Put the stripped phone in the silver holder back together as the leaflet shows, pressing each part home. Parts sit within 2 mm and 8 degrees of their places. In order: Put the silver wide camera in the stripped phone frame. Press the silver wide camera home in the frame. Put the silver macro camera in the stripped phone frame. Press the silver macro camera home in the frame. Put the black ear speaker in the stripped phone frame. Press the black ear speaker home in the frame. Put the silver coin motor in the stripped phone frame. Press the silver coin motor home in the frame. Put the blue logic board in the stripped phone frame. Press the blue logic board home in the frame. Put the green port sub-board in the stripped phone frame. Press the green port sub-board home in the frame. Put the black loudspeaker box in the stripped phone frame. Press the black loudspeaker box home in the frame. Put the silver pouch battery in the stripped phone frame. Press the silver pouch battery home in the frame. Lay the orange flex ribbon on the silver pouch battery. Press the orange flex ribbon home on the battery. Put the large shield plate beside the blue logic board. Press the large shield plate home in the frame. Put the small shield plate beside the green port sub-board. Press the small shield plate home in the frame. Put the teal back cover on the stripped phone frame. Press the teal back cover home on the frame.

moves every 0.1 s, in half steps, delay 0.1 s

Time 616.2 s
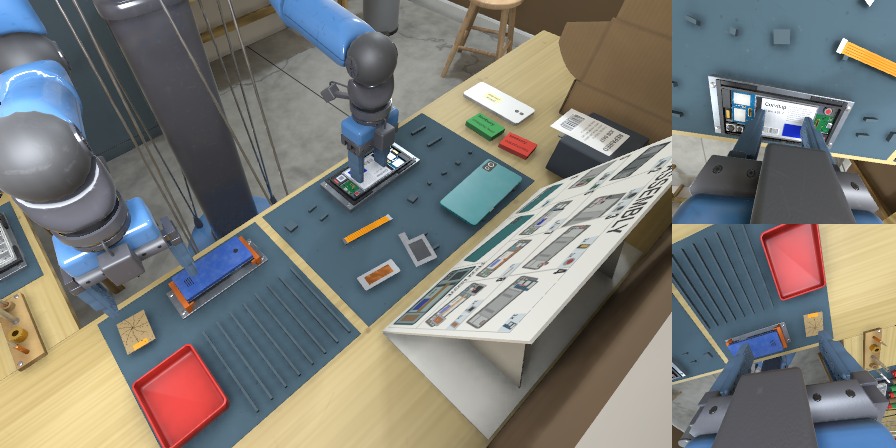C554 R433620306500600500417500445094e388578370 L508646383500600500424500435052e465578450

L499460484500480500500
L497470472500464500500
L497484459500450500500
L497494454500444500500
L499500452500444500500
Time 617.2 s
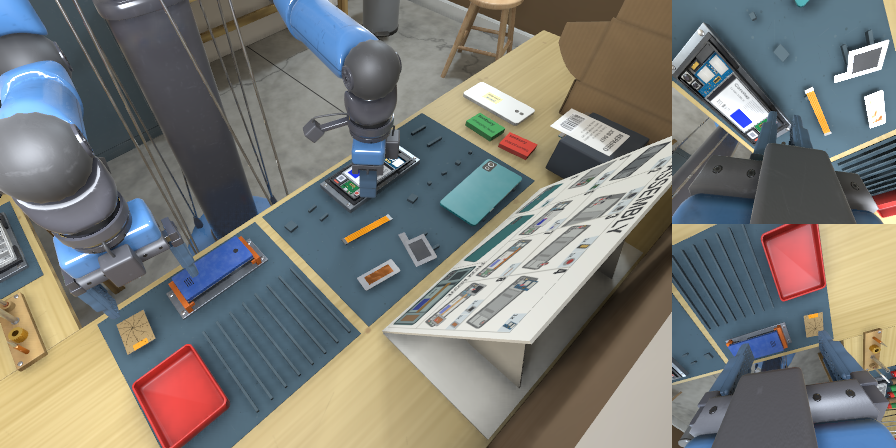C554 R433620306500600500417500445094e388578370 L507639364500600500495500400021e473579436

L497500454498444501500
L497504454500444500500
L496510457500446500500
L499526471500464500500
L498540488500484500500
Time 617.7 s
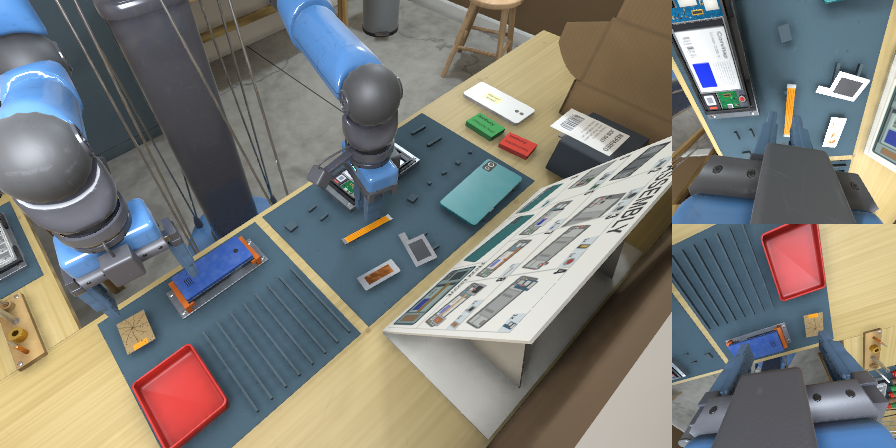C554 R433620306500600500417500445094e388578370 L506641352500600500546500411021e476577426

L499528498498494501500
L500508500
hold
hold
L500506500
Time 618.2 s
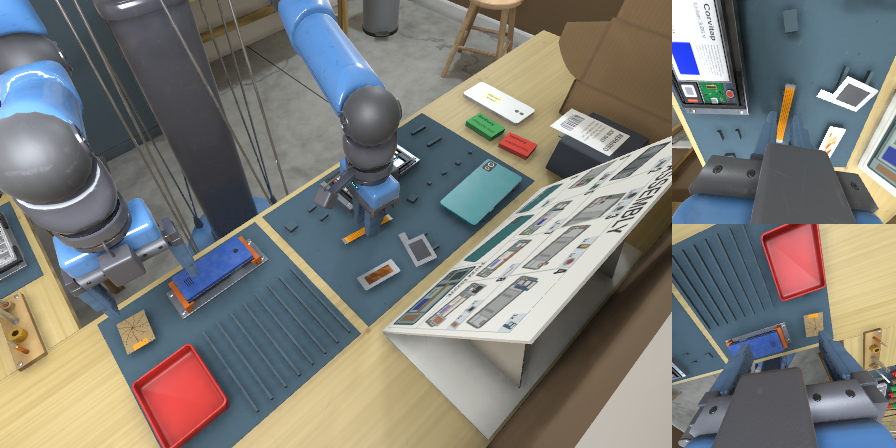C554 R433620306500600500417500445094e388578370 L506646350500600500553500415021e477577424

L500512500
L500514500
L500512500
L500508500
L500504500
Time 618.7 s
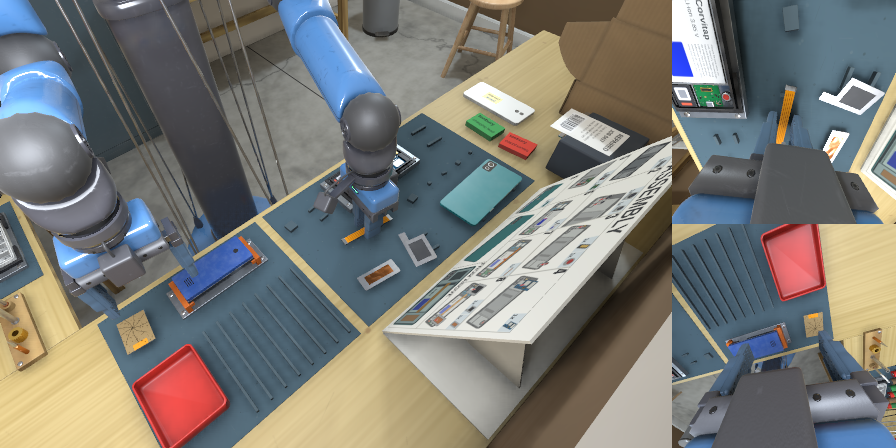C554 R433620306500600500417500445094e388578370 L506649350500600500553500415021e477577423

hold
hold
L500500500502500499497
L500500500502500499496
L500500500500500500500
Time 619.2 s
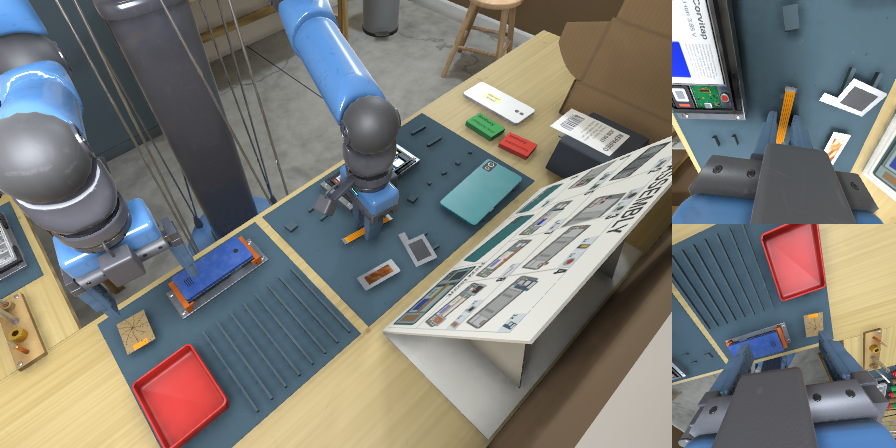C554 R433620306500600500417500445094e388578370 L506650350500600500553500415021e477577423

hold
L500498500500500500497
hold
L500500500500500500497
L500500500
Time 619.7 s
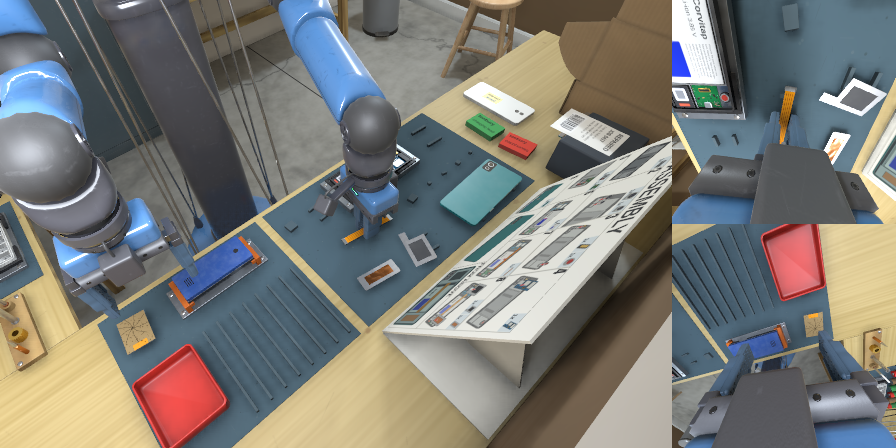C554 R433620306500600500417500445094e388578370 L506650350500600500553500415012e477577423

L500500500500500500497
hold
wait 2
L500488500
L499474504
L501458523500498500500
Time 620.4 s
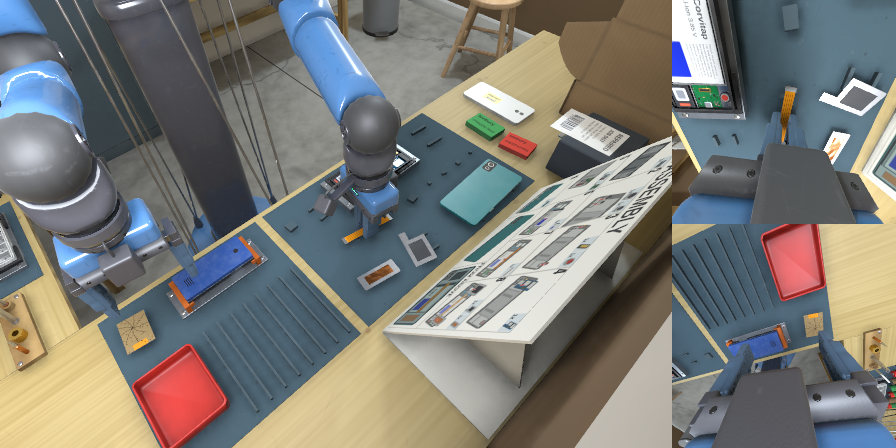C554 R433620306500600500417500445094e388578370 L506649350500600500553500415011e477577423

L503450546500494500500
L506464574500490500500
L508484594500486500500
L507498603500486500500
L508506599502486499500
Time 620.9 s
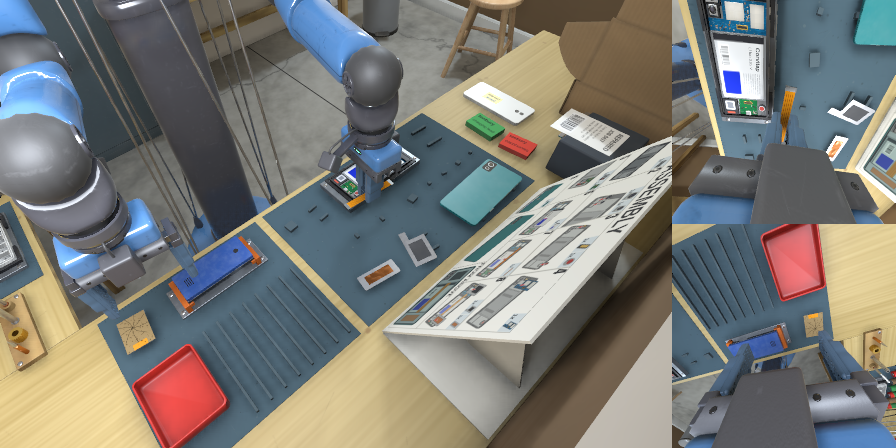C554 R433620306500600500417500445094e388578370 L507639364500600500559500419011e472579437

L506520576502490499500
L504530549502494499500
L502528525502496499500
L500520506
L500510500
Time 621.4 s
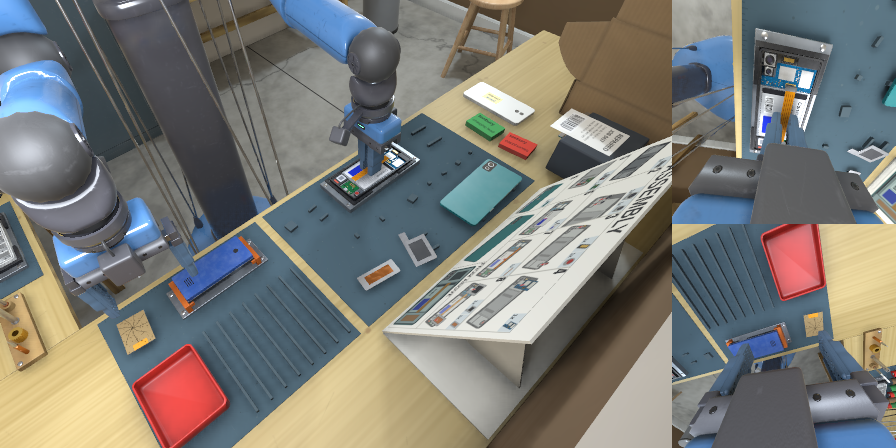C554 R433620306500600500417500445094e388578370 L508644382500600501565500424011e465578449

hold
hold
hold
L500500500
L502500499501500502505
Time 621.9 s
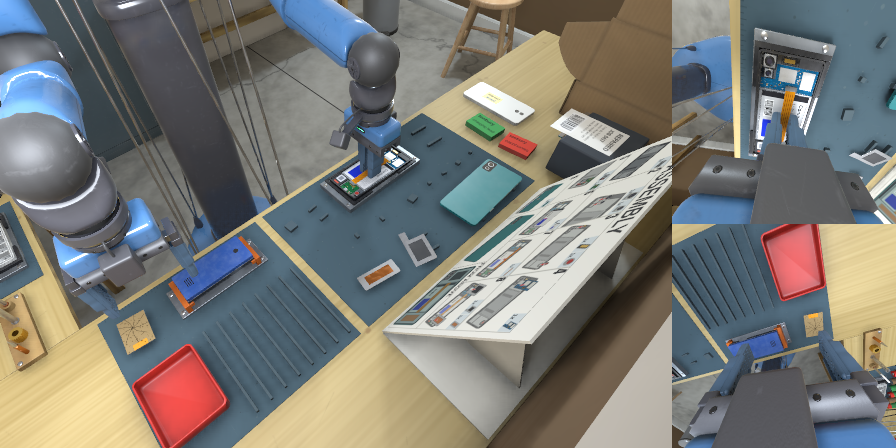C554 R433620306500600500417500445094e388578370 L508646382500600501565500424011e465578449

hold
L500500500
hold
hold
hold
L500496500
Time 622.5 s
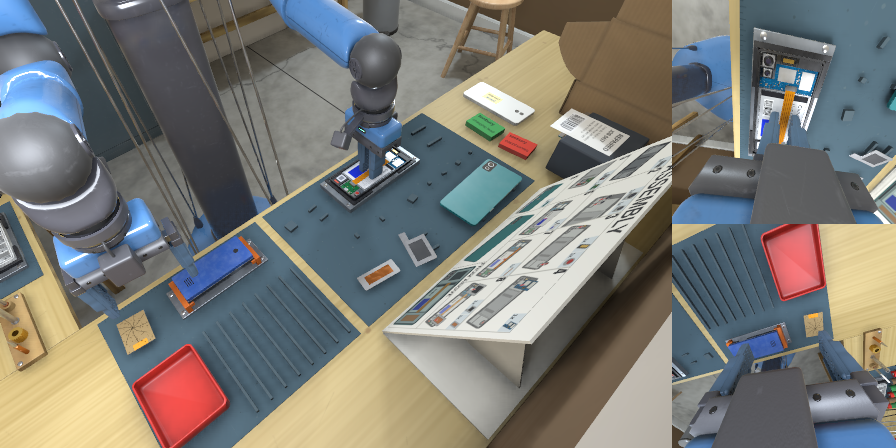C554 R433620306500600500417500445094e388578370 L509646382500600501565501424016e466579448

L500494500500500500484
hold
hold
hold
L500498500497500499500
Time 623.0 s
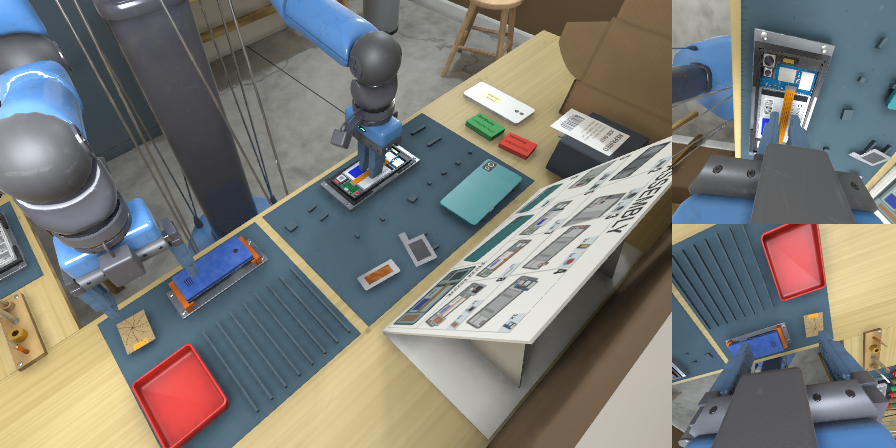C554 R433620306500600500417500445094e388578370 L509645382500600501565501424013e466579448

hold
L500500500
L500504500500498500500
L500506500
L500508500
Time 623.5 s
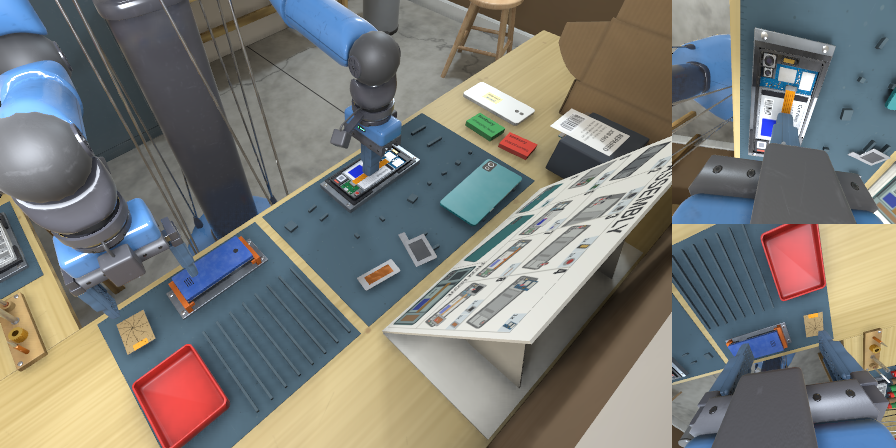C554 R433620306500600500417500445094e388578370 L509646382500600500566500425000e465578449

L500510500
L500514500
L500516500
L500516500
hold
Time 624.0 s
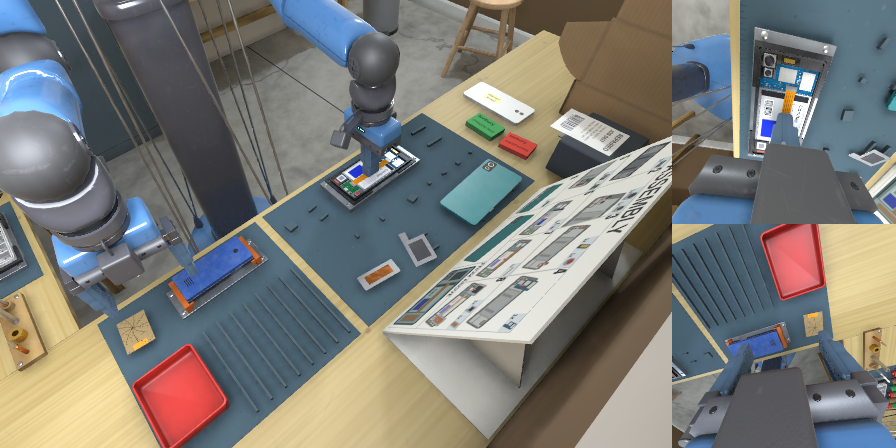C554 R433620306500600500417500445094e388578370 L508646382501600500566499425000e465578449

hold
L500504500
L502490499501502502540
L505474490500504500540
L508462474500506500540
L516468446500512500540
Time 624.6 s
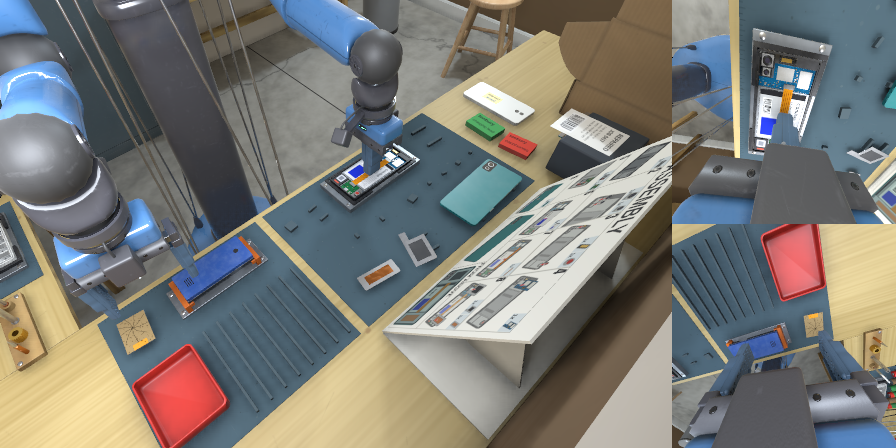C554 R433620306500600500417500445094e388578370 L509644381500600500565500424000e466579448

L525482422503518501540
L529492410503520501540
L530498408503522501537
L531500410503522501500
L531500410501522502500
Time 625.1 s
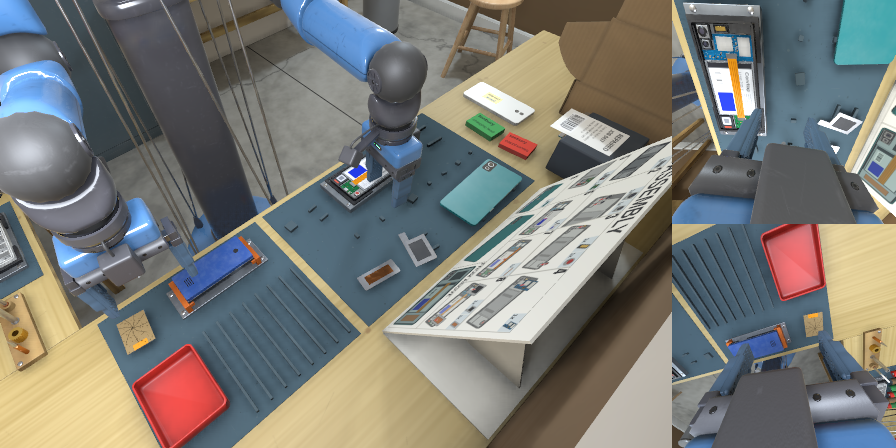C554 R433620306500600500417500445094e388578370 L515639361499600502552502414069e477578430

L530504412501522502500
L528510419501518502500
L518524447500512500500
L507536477
L501528496
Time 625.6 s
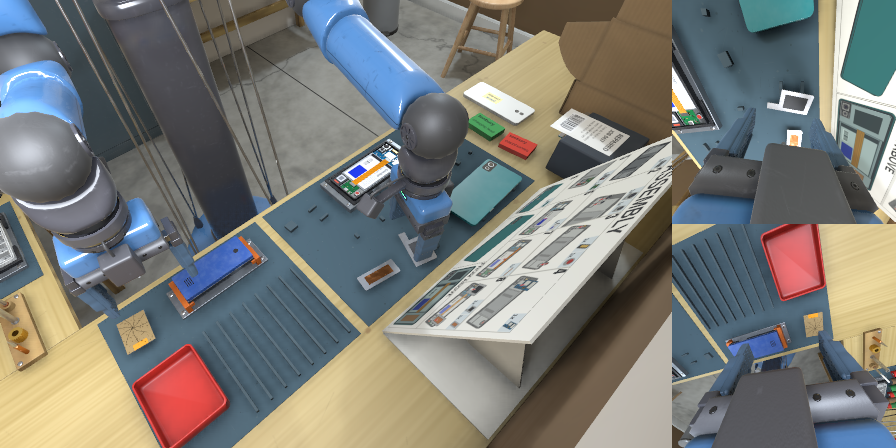C554 R433620306500600500417500445094e388578370 L523642339498600504536504407078e488571407

hold
hold
hold
L498508501
L498518501
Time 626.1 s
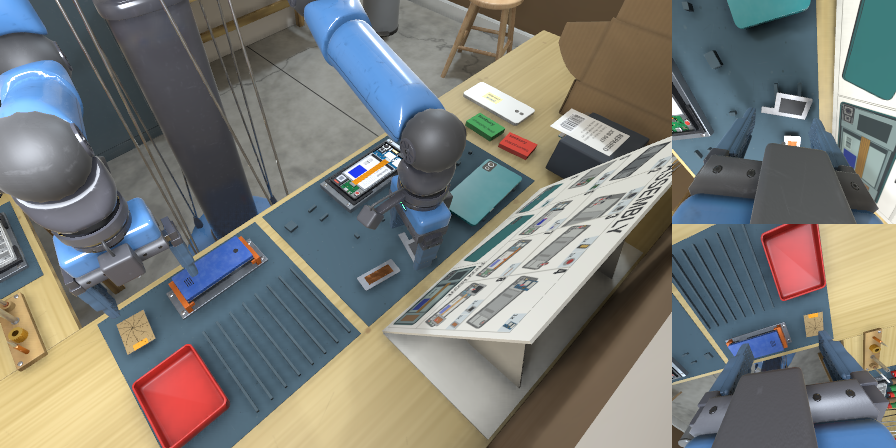C554 R433620306500600500417500445094e388578370 L523646339499600504536504407078e488570406

L498520501
L499518503
L499512503
hold
L500502500
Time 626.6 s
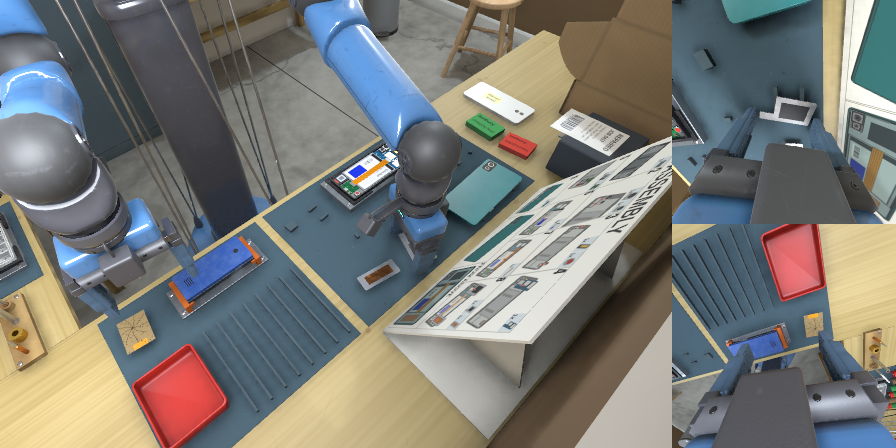C554 R433620306500600500417500445094e388578370 L522650339499600504536504407078e488570405

L500502500500502500497
hold
hold
L498500501503500501497
hold
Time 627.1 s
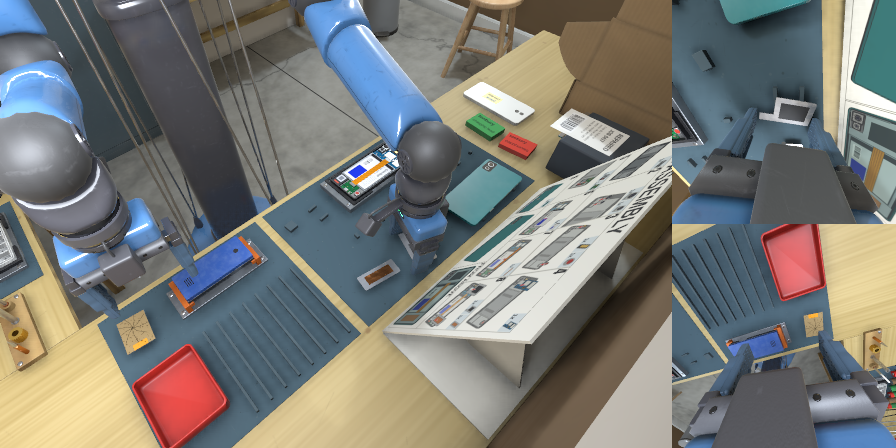C554 R433620306500600500417500445094e388578370 L522650339499600504535504406072e488570405

L500500500500500500497
hold
L500500500500500500497
hold
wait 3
L500488500
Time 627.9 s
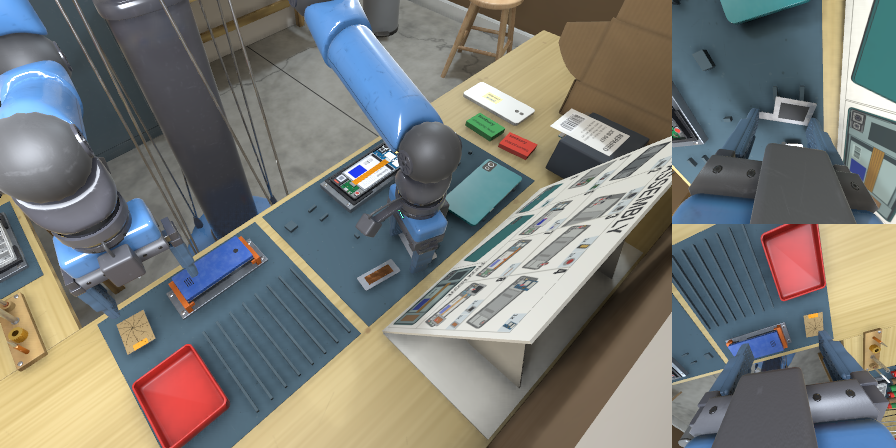C554 R433620306500600500417500445094e388578370 L522650339499600504535504406069e488570405

L499474503
L497454516498496501500
L495442535497492503500
L492454564496488506500
L489476586494482506500
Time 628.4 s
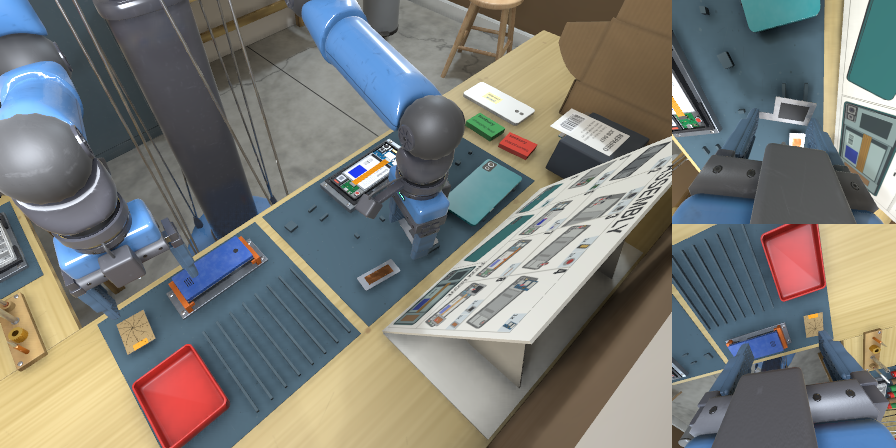C554 R433620306500600500417500445094e388578370 L522641342498600503538503407069e486572411

L487492599492480507500
L487498601492480509500
L487500599492480509500
L487500599492480509500
L487502599492480509500
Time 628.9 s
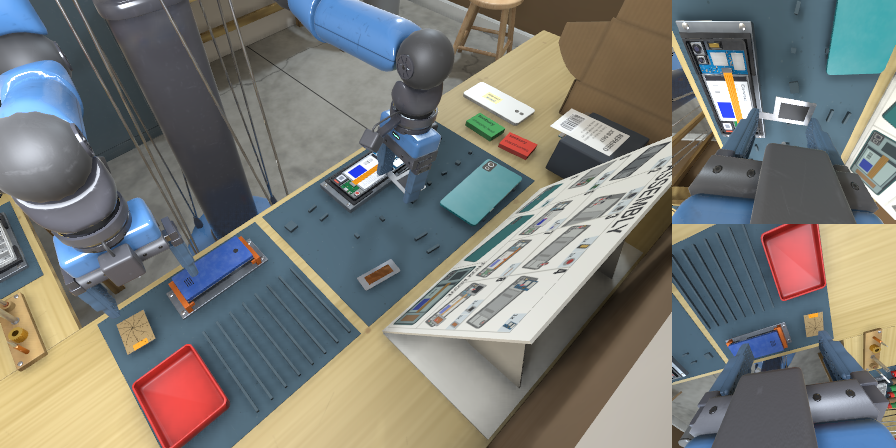C554 R433620306500600500417500445094e388578370 L519638368491599494553500415069e475579435

L487506593492482509500
L489520573496486508500
L493532549499490504500
L497530522
L499520504
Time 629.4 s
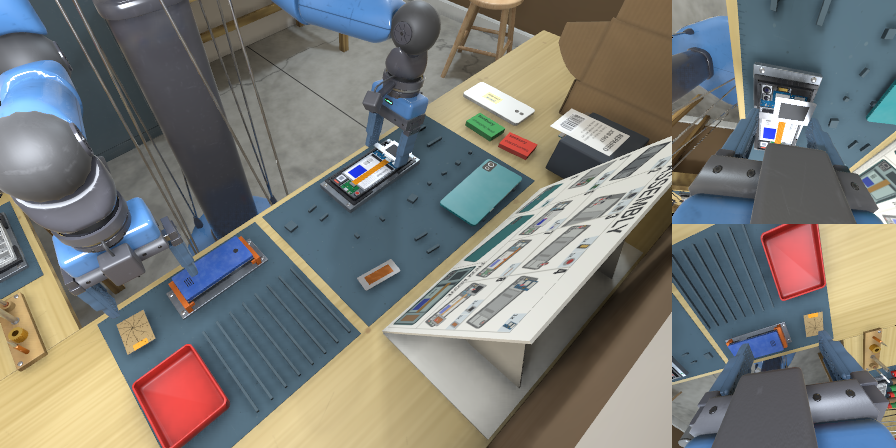C554 R433620306500600500417500445094e388578370 L516642390485598486565500424069e463578447

L499512498500500500500
hold
hold
L498500501500500500505
hold
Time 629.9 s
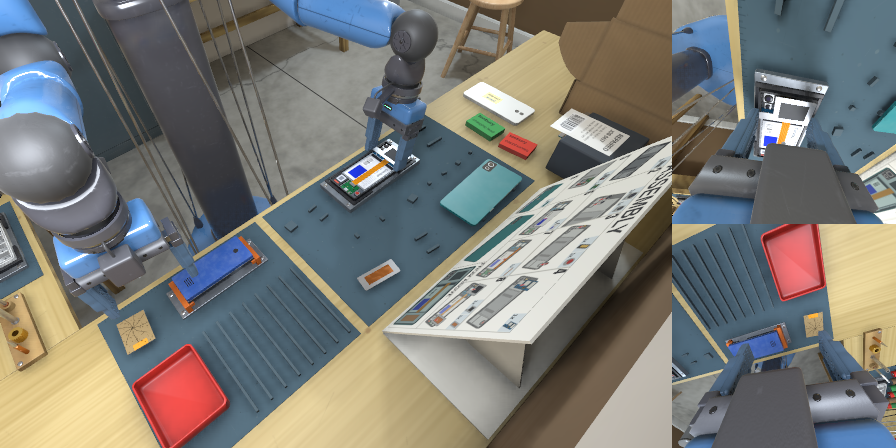C554 R433620306500600500417500445094e388578370 L516645390485598486566500425069e462578447

L500500500
hold
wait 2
L500498500
L501496502500500500460
L503496501503500497460
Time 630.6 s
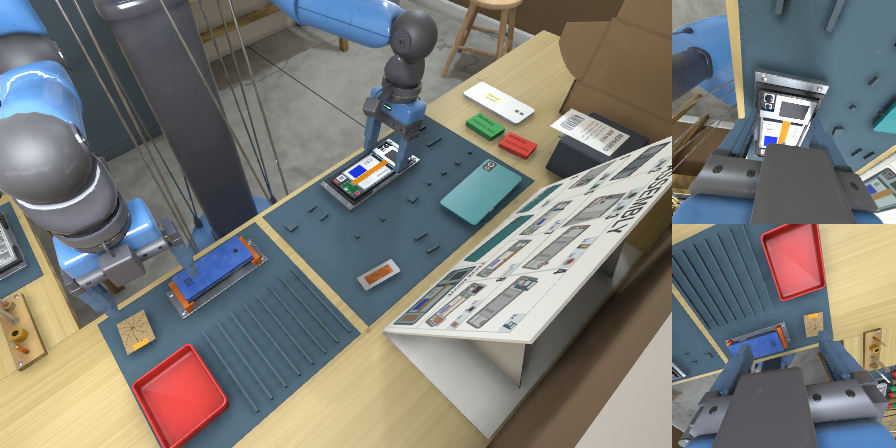C554 R433620306500600500417500445094e388578370 L516645390485598486566500425074e462578447

L505498503504500494460
L505500503506500494500
L506502504506500494460
L507500502506500494460
L507500502506500494469
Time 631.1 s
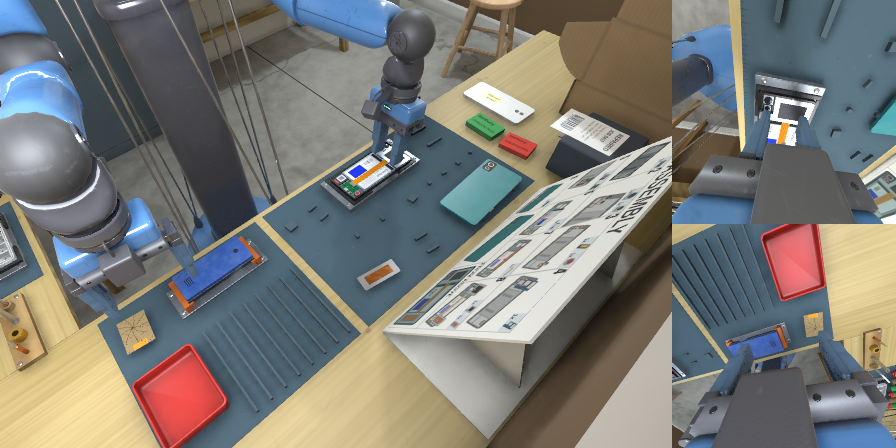C554 R433620306500600500417500445094e388578370 L517645391489599491566500425031e462578448

L505500503506500494500
L506500504506500492500
L506500504506500492500
L506500504506500494500
L505500503504500494500
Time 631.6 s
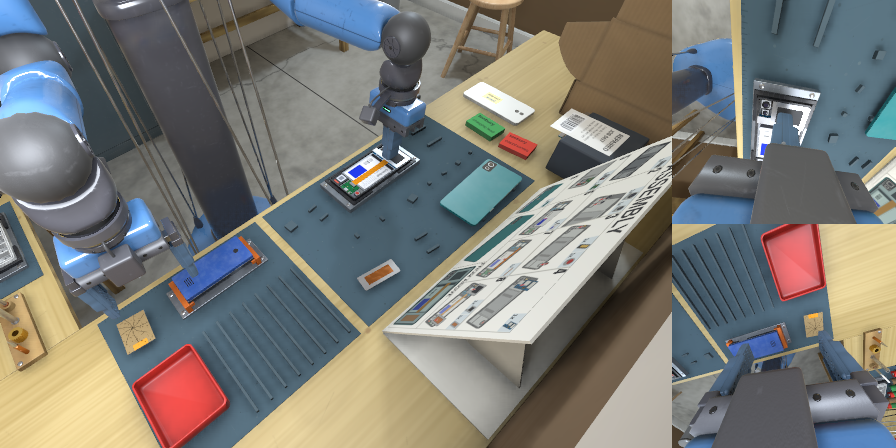C554 R433620306500600500417500445094e388578370 L519645392496600496566500425000e463578448

L505502503504500494500
L505508503
L503514501
L500516500
L500522500
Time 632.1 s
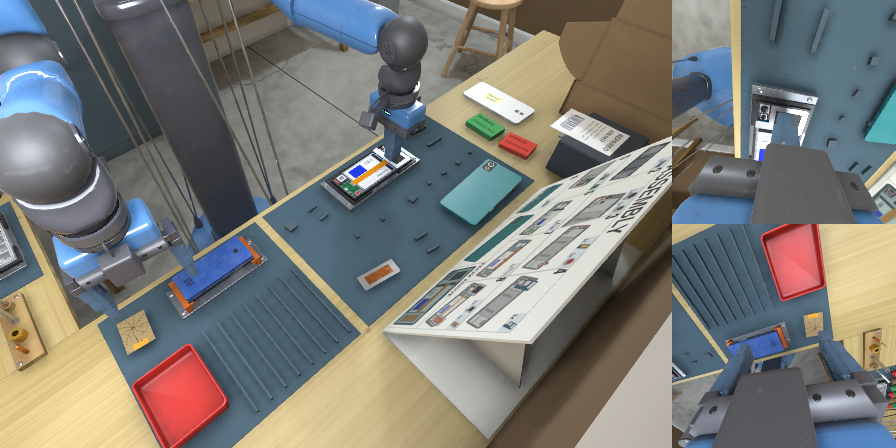C554 R433620306500600500417500445094e388578370 L520645392500600500566500425000e463578448

L500522500
L500522500
hold
hold
L500506500
